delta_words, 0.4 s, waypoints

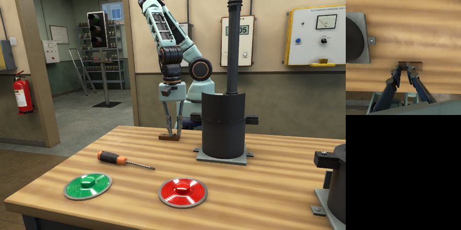R -5 302 817, 1 100 0, -100 1 0, 19. Camera 341, -1 28 96, 100 4 0

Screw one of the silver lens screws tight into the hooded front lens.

R left 1 up 1 close 19
